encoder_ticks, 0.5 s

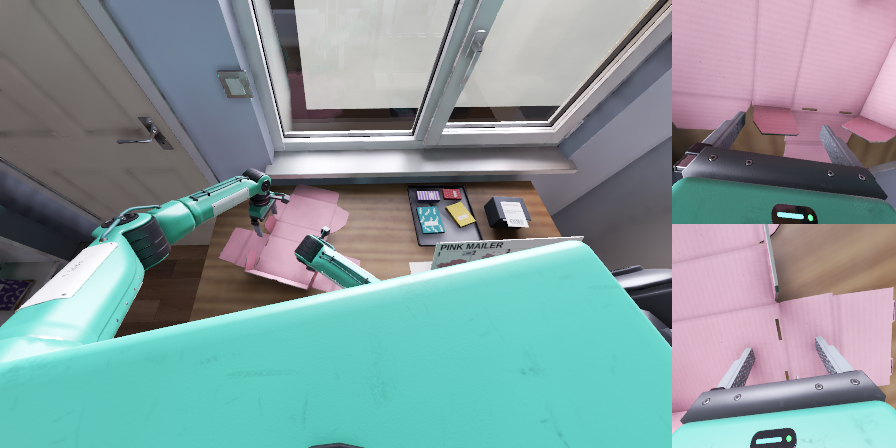R joints 7 1 -43 84 -4 -84 71, 439 -16 16, 16 -8 -98, -47 -88 0, 90. L joints 57 15 -90 51 71 -73 -79, 630 149 63, -14 7 -99, -86 48 16, 110. Torso joints 851. Base. Head -12 60. Camera 116 -15 865, 49 -10 -87, -21 -98 0
2125,2062,1560,3000,2000,1089,2854,90,2696,2222,1027,2633,2857,1216,1150,110,851,0,0,2048,1911,2732

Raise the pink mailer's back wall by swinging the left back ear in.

2126,2060,1559,2973,1999,1113,2857,90,2696,2218,1028,2623,2857,1218,1146,110,850,0,0,2048,1911,2732
